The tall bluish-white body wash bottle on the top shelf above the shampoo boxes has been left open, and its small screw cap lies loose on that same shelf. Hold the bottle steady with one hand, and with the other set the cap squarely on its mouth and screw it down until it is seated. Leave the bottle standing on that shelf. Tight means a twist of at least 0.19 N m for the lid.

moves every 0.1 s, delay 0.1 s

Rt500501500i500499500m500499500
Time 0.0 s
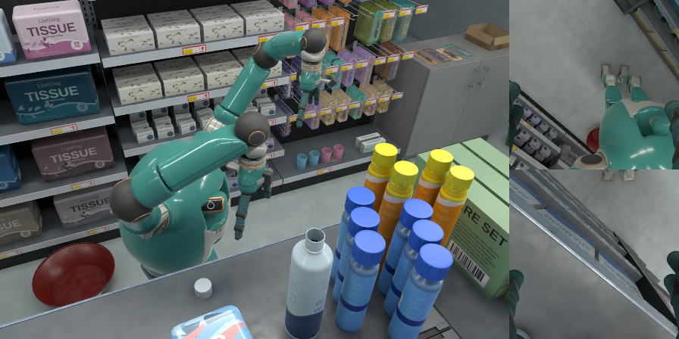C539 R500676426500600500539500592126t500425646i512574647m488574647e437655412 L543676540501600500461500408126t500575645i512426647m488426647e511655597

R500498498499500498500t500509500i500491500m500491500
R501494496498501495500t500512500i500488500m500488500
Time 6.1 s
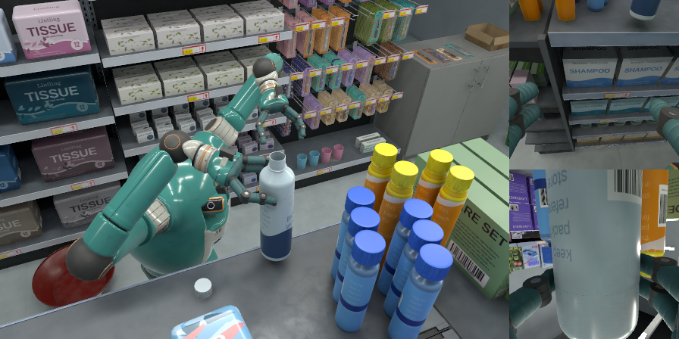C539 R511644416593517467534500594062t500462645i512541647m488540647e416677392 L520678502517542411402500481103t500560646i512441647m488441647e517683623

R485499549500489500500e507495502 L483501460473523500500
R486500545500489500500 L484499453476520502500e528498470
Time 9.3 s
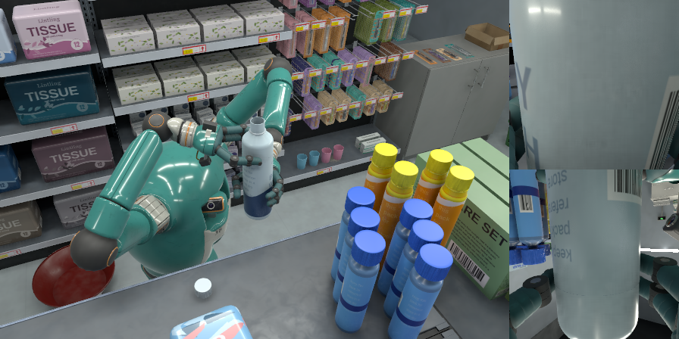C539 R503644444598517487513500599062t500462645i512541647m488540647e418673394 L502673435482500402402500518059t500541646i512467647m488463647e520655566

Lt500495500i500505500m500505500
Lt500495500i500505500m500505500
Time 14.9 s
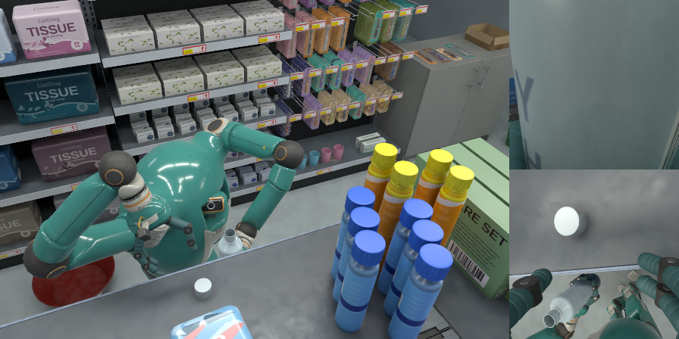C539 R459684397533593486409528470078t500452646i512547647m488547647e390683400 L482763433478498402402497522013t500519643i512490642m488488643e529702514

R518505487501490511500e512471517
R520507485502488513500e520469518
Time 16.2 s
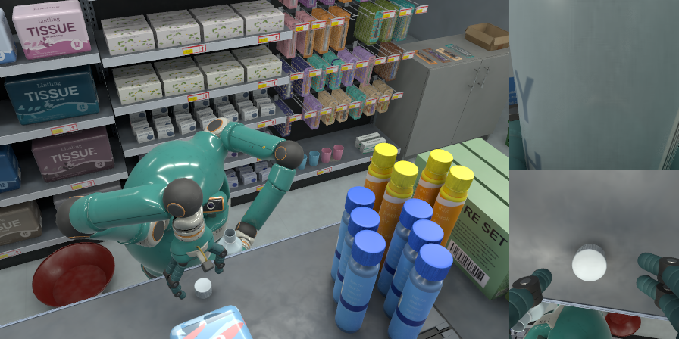C539 R473688388505600498417503444077t500452646i512547647m488547647e408665409 L482763433478498402402497522013t500518642i512489643m488488643e529702514

R502504501501500501500t500503500m500495500
R503509502501500502500t500503500i500495500m500495500 Li500511497m500511497
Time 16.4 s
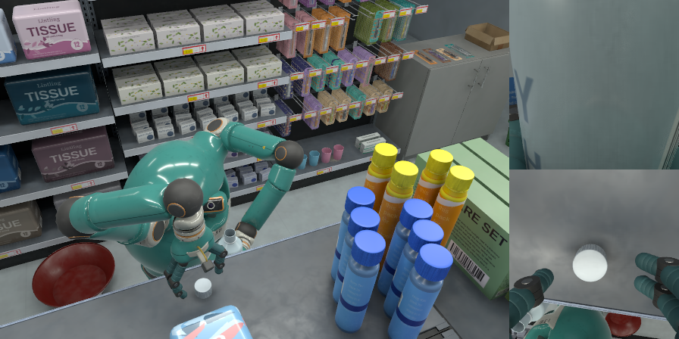C539 R473689388504600498417503444072t500455646i512544647m488544647e408665409 L482762433478498402402497522013t500518642i512489643m488489643e529702514

R504513502501500503500i500495500m500495500
R503515502t500504500i500495500m500495500
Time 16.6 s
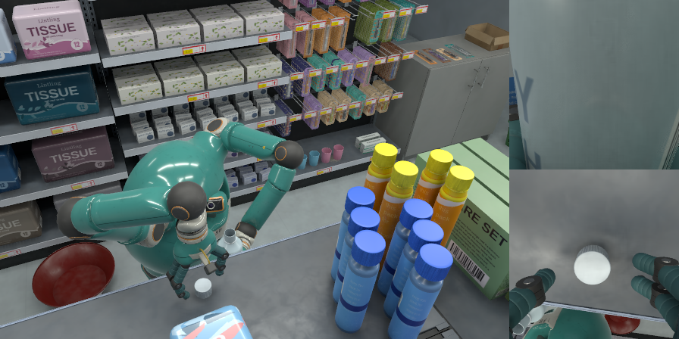C539 R474691388502600499417501444068t500456646i512541647m488541647e409666409 L482763433478498402402497522013t500518642i512489643m488488643e529702514

R501514501501500502500t500504500i500495500m500495500
R500510501t500505500i500495500m500495500
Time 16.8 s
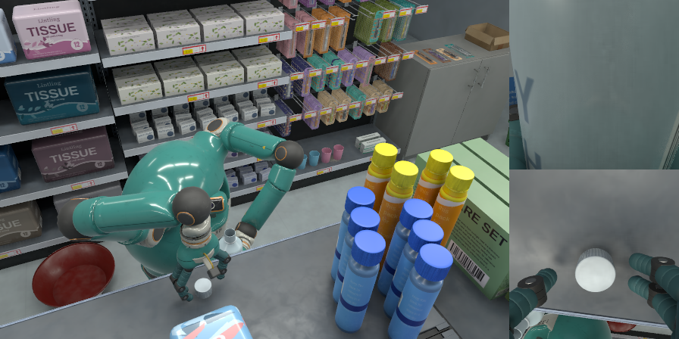C539 R474694389501600499417500444063t500458646i512538647m488538647e408666408 L482763433478498402402497522013t500519642i512489643m488488643e529702514

R500507500t500505500i500495500m500495500
Rt500505500i500495500m500495500
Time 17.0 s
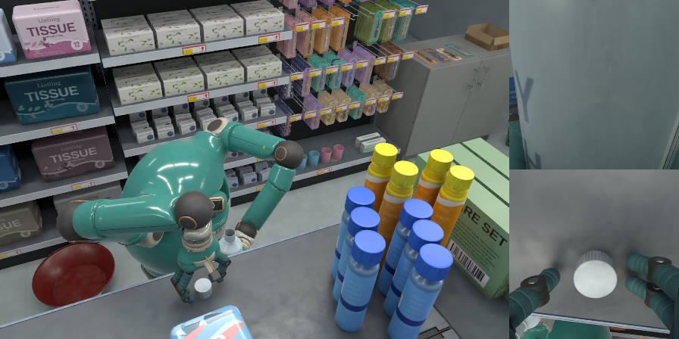C539 R475696389500600500417500444057t500461646i512535647m488535647e408667407 L482763433478498402402497522013t500518642i512489643m488488643e529702514

R500501500t500505500i500495500m500495500
Rt500505500i500495500m500495500
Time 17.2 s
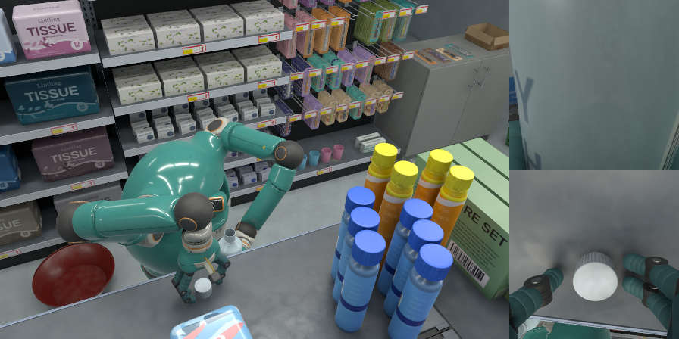C539 R475696389501600499417500444051t500464646i512533647m488533647e408667407 L482763433478498402402497522013t500519642i512489643m488488643e529702514

Rt500505500i500494500m500495500
Rt500505500i500494500m500495500
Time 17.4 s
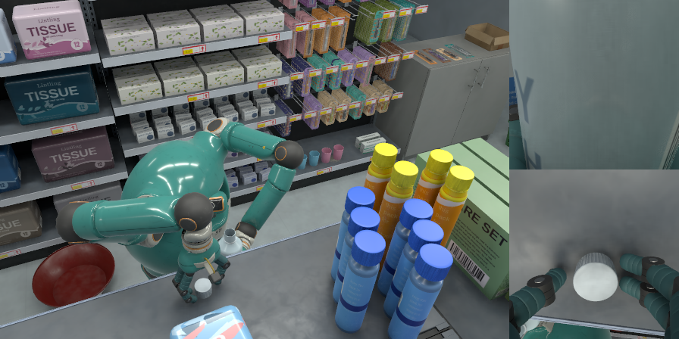C539 R475696389501600500417500444046t500467646i512530647m488530647e408667407 L482763433478498402402497522013t500518642i512489643m488488643e529702514

Rt500505500i500494500m500495500
Rt500506500i500494500m500495500
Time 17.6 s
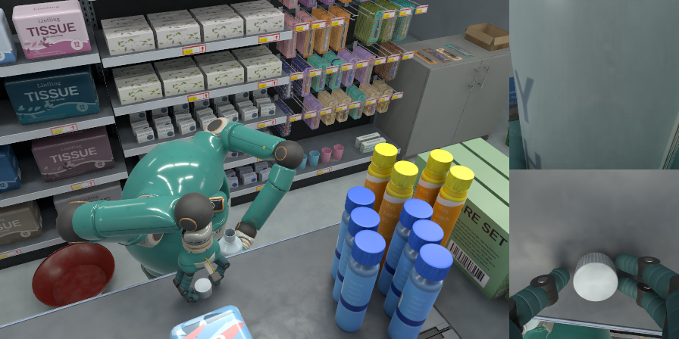C539 R475696389501600500417500444039t500470646i512526647m488527647e408667407 L482763433478498402402497522013t500519642i512489643m488488643e529702514

Rt500506500i500494500m500495500
Rt500506500i500494500m500495500
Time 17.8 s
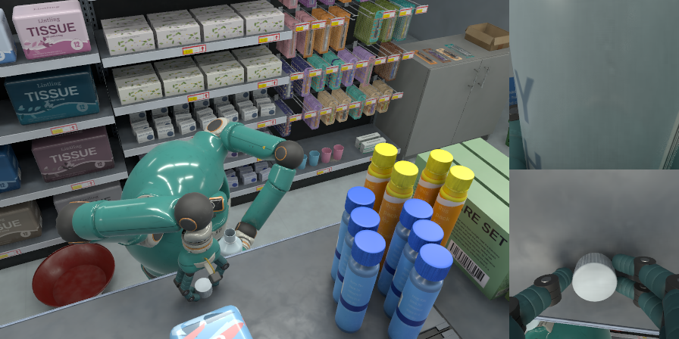C539 R475696389501600500417500444033t500473646i512523647m488524647e408667407 L482763433478498402402497522013t500519642i512489643m488488643e529702514

Rt500501500i500499500m500495500
Rt500511496i500492497m500492497
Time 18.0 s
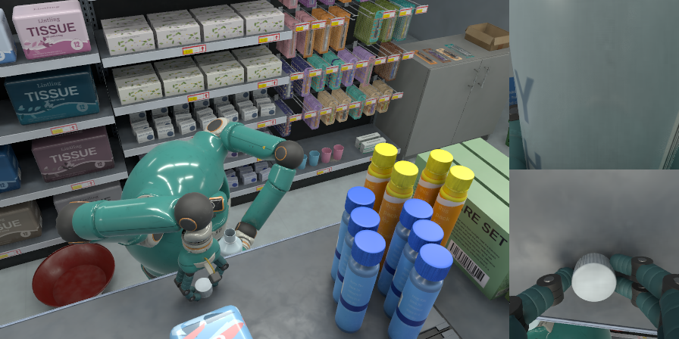C539 R475696389501600500417500444032t500474646i512522647m488523647e408667407 L482763433478498402402497522013t500519642i512489643m488488643e529702514

Rt500522491i500483493m500484494
R500500501t500528488i500479492m500481493
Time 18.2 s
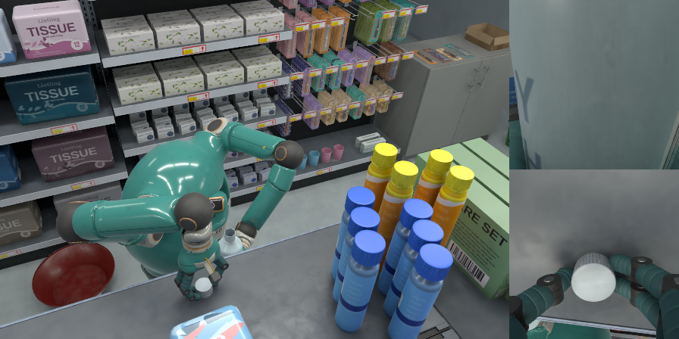C539 R475696389501600500417500444029t500475645i512521646m488522646e408667407 L482763433478498402402497522013t500519642i512489643m488488643e529702514

R500497502t500526489m500481493
R500493503t500526489m500480493
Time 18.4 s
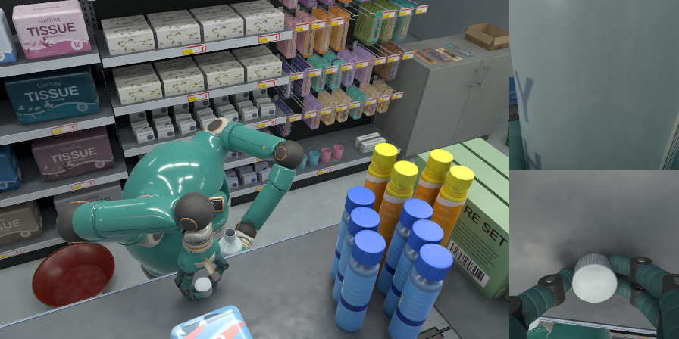C539 R475696389501600500417500444028t500476645i512521646m488522646e408667407 L482763433478498402402497522013t500519642i512489643m488488643e529702514

R501487507499496498500i500479492
R502483512498490497500t500527489m500479492
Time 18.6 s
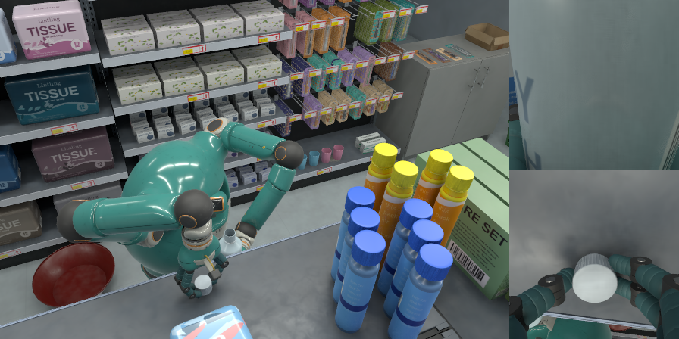C539 R475694390502600499419501442028t500476645i512520646m488522646e408666408 L482763433478498402402497522013t500519642i512489643m488488643e529702514

R504485520498478498500
R505490526499466499500t500528488i500478492m500478492
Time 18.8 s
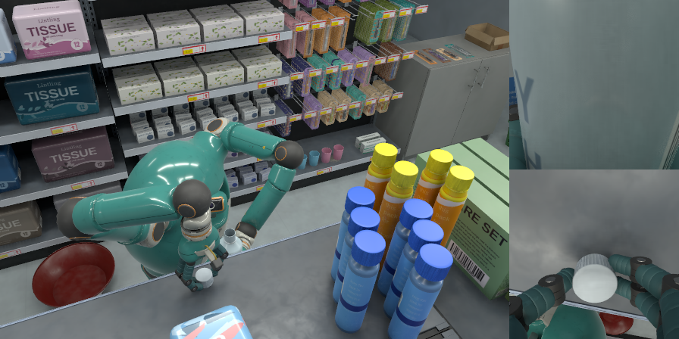C539 R476690394504600498428501431028t500476645i512521646m488522646e408665409 L482762433478498402402497522013t500519642i512489643m488488643e529702515

R505494528499459500500i500477491
R505497527499457501500t500528487m500477491
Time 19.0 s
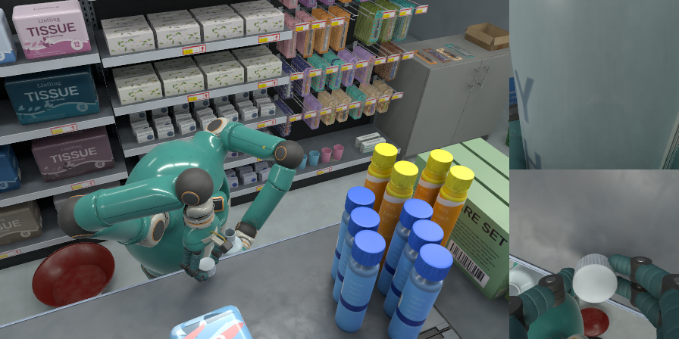C539 R477689400504600498452500412028t500476645i512520646m488522646e409665409 L482763433478498402402497522013t500519642i512489643m488488643e529702514

R505498526499458501500t500529487
R505499526499458501500
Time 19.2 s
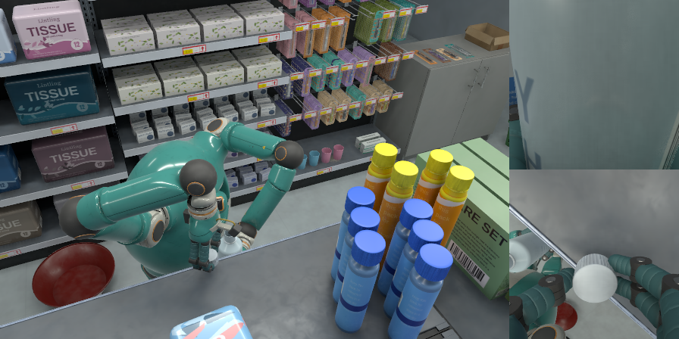C539 R478688406503600498482499402028t500476645i512520646m488522646e410665409 L482763433478498402402497522013t500519642i512489643m488488643e529702514

R505500526499458501500
R505501526500458501500
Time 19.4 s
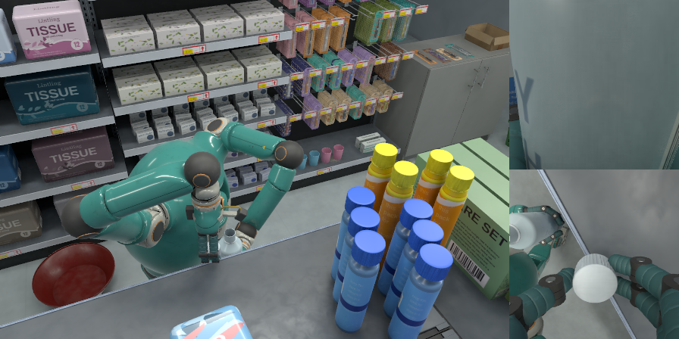C539 R479688411503600498513498401028t500477645i512520646m488522646e411665409 L482763433478498402402497522013t500519642i512489643m488488643e529702514

R506502526500458501500
R505503526500457501500
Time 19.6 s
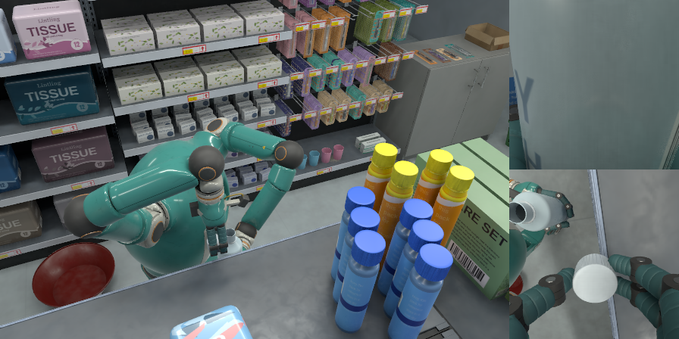C539 R480689417502600499543498410028t500477645i512520646m488522646e413664409 L482763433478498402402497522013t500519642i512489643m488488643e529702514

R505505526500457500500
R505506526500458500500
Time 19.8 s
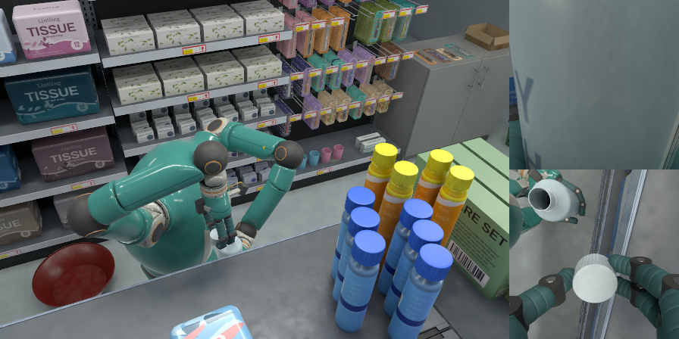C539 R481690422502600499569498428028t500477645i512520646m488522646e414664409 L482763433478498402402497522013t500519642i512489643m488488643e529702514

R505509526500458501500
R505512526501458501500
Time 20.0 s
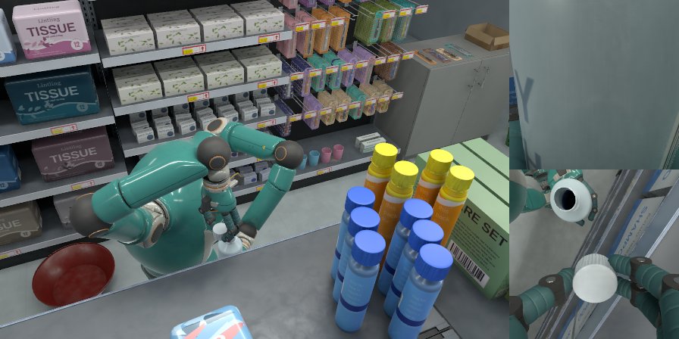C539 R482692428501600499588499453028t500477645i512520646m488522646e416664410 L482763433478498402402497522013t500519642i512489643m488488643e529702514

R505515524501460500500
R504515522501464500500
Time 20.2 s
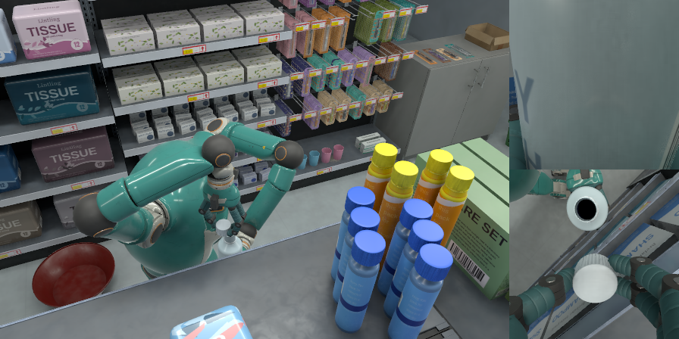C539 R483695433501600500598499482028t500477645i512520646m488522646e418664409 L482763433478498402402497522013t500519642i512489643m488488643e529702514

R503512517500473500500
R502507511500483500500
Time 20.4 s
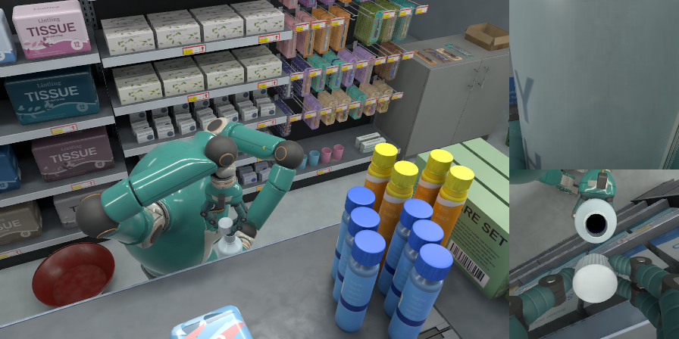C539 R484698437500600500600500503028t500477645i512520646m488522646e419664409 L482763433478498402402497522013t500519642i512489643m488488643e529702514

R501503505500492500500
Li500512496m500510497
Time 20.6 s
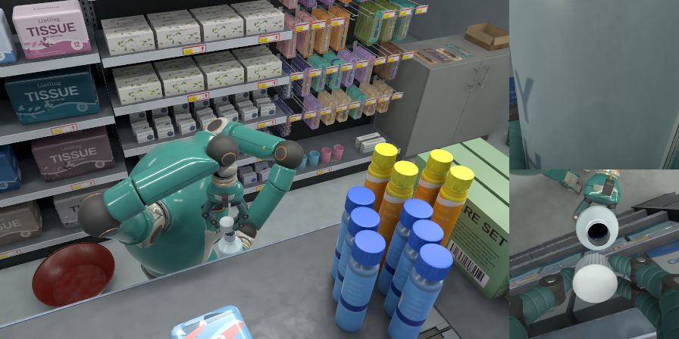C539 R484699438500600499599500510028t500477645i512520646m488522646e420664409 L482762433478498402402497522013t500519642i512489643m488488643e529702514

R500500500501500500500
hold
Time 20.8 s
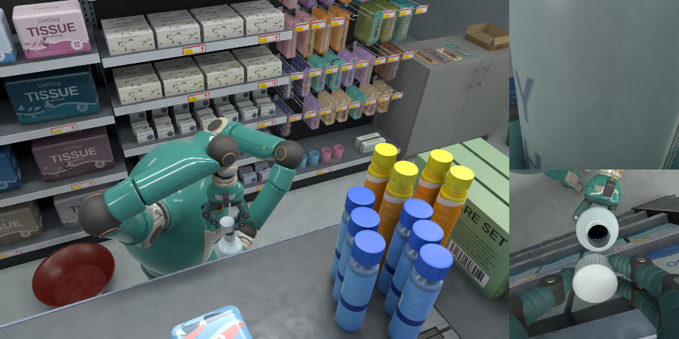C539 R484699438500600500599500511028t500477645i512520646m488522646e420664409 L482763433478498402402497522013t500519642i512489643m488488643e529702514

hold
R500503501501500500500
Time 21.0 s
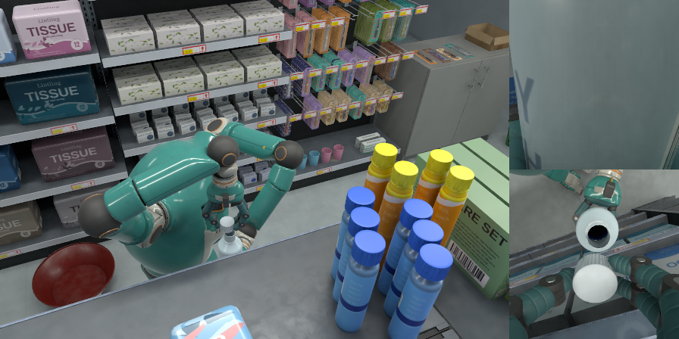C539 R484699438500600500599500511028t500477645i512520646m488522646e420664409 L482763433478498402402497522013t500518642i512489643m488488643e529702514

R500507502503500501500
R501512504505500501500
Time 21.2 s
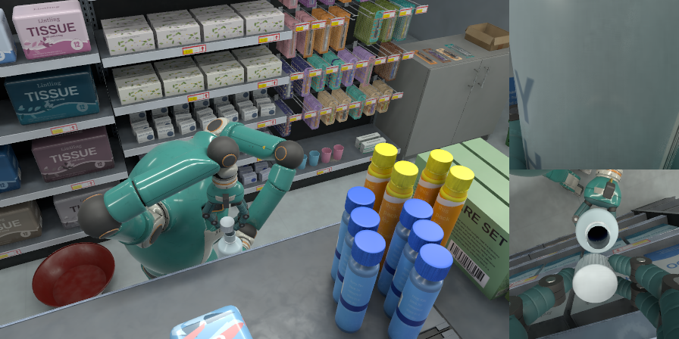C539 R484700439499600502599500511028t500477645i512520646m488522646e420665409 L482762433478498402402497522013t500518642i512489643m488488643e529702514

R502516505507500501500
R502517506508500502500
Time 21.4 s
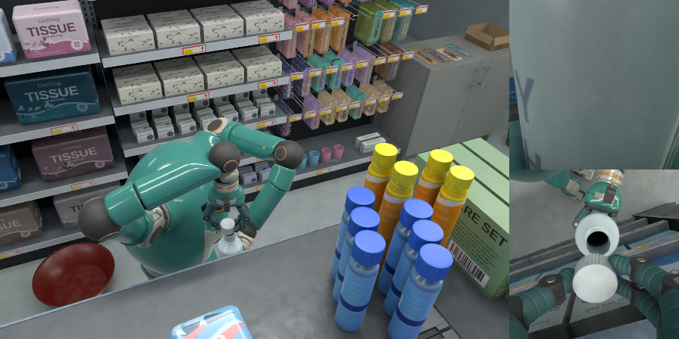C539 R485703440499600507599501511028t500477645i512520646m488522646e420666407 L482763433478498402402497522013t500518642i512489643m488488643e529702514

R502516505508500502500
R501513505507500501500
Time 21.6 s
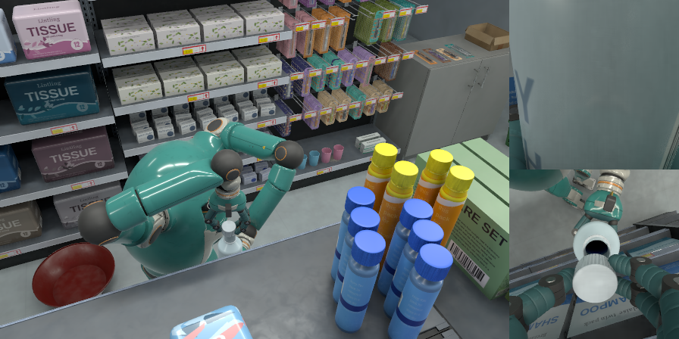C539 R485707441497599513599502511028t500477645i512520646m488522646e420667406 L482763433478498402402497522013t500518642i512489643m488488643e529702514

R501510504505501501500
R500506503
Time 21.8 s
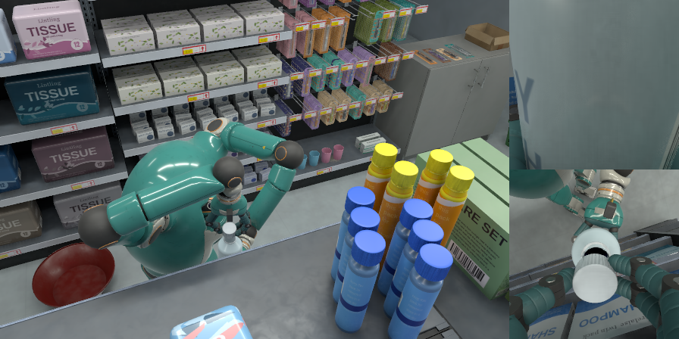C539 R486709442496598517599502511028t500477645i512520646m488522646e420668404 L482763433478498402402497522013t500518642i512489643m488488643e529702514

R500505503
R499503504
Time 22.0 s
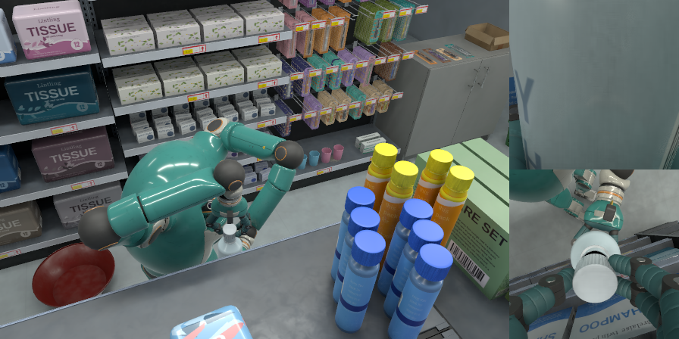C539 R486710443496598517599502510028t500477645i512520646m488522646e420668404 L482762433478498402402497522013t500518642i512489643m488488643e529702514

R499501505
R499500506498499500500
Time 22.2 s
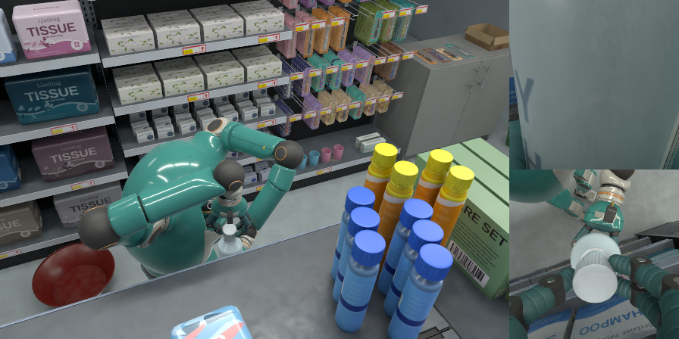C539 R485711444496598517599502510028t500477645i512520646m488522646e420668405 L482763433478498402402497522013t500518642i512489643m488488643e529702514

R500501506496499499500
R500502504492500499500
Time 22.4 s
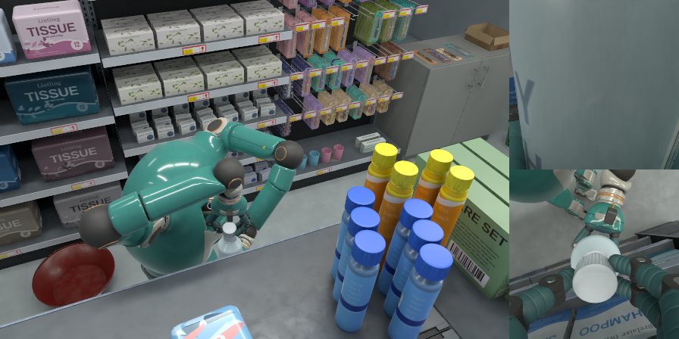C539 R485711445497599515599502511028t500477645i512520646m488522646e421667406 L482762433478498402402497522012t500518642i512490643m488488643e529702514

R499503503489500499500m500476490e505494507
R499506501488500499500
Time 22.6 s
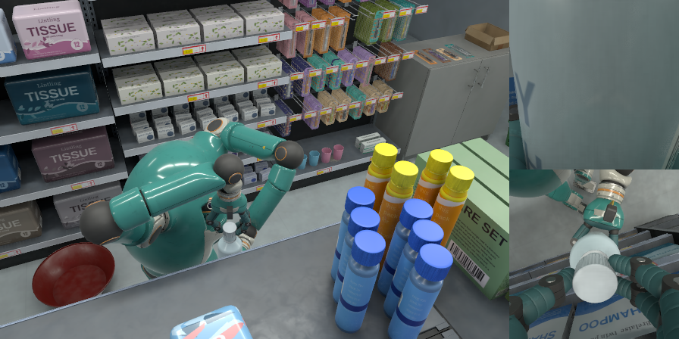C539 R485712445497600507599502511028t500477645i512520646m488522646e421666407 L482762433478498402402497522012t500518642i512490643m488488643e529702514

R500508499490500499500e505498502
R500509498494500499500
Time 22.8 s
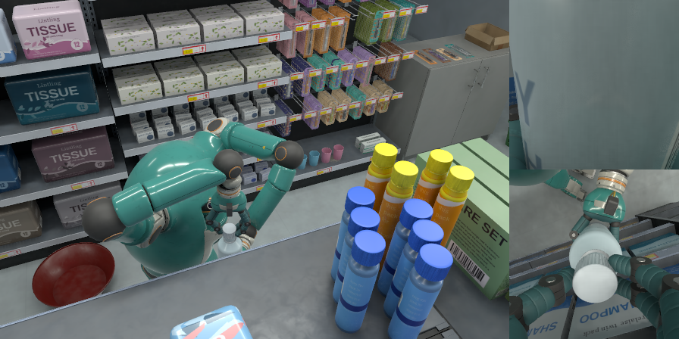C539 R485713445498600499599502510028t500476645i512520646m488522646e422665408 L482762433478498402402497522012t500518642i512490643m488488643e529702514

R499510499
R499507500
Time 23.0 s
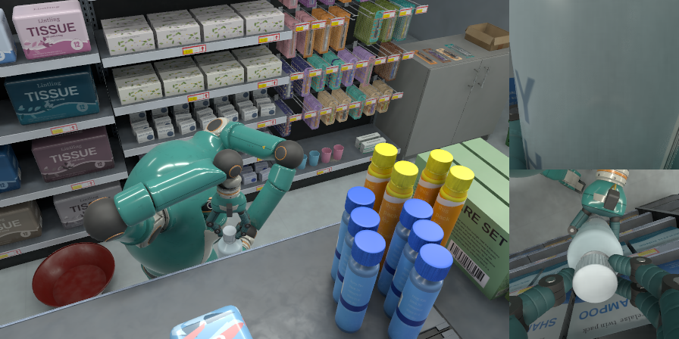C539 R485715445499600497599501510028t500476645i512520646m488522646e423666407 L482763433478498402402497522012t500518642i512490643m488488643e529702514

hold
hold
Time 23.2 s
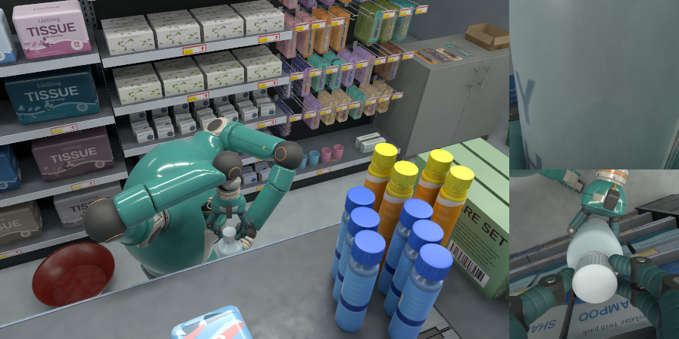C539 R485715445499600497599501510028t500476645i512520646m488522646e422666407 L482763433478498402402497522012t500518642i512490643m488488643e529702514

R500502500500507501500
R500502499500517501500
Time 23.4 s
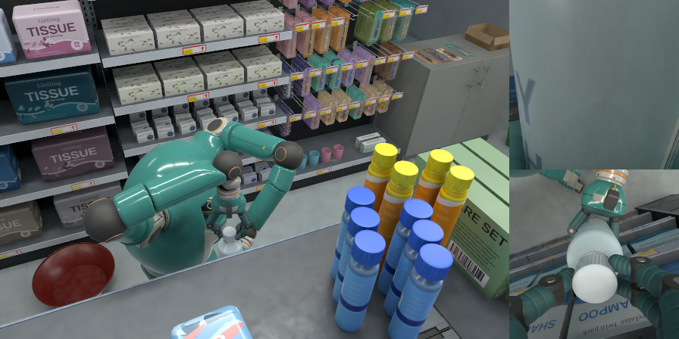C539 R485715445499600497600501507028t500476645i512520646m488522646e422665408 L482763433478497402402497522012t500518642i512490643m488488643e529702514

R500503499499531500500
R500503500499543500500
